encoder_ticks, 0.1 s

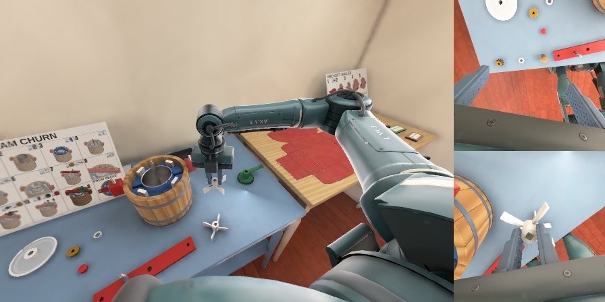R joints 90 41 -94 109 -91 87 -82, 427 -151 175, -1 -1 -100, -51 -86 1, 21. L joints -20 124 29 111 121 -83 15, 387 328 331, 0 1 -100, -33 -94 -1, 110. Torso joints 366. Base. Head -26 39. Camera 107 -37 565, 70 -34 -63, -44 -90 0
3076,2519,980,3288,1017,3037,1119,21,1815,3462,2379,3314,3426,1101,2216,110,366,0,0,2048,1754,2491

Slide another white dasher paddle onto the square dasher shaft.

3141,2415,990,3180,1079,3065,1228,10,1821,3464,2383,3307,3434,1091,2212,110,360,0,0,2048,1755,2491
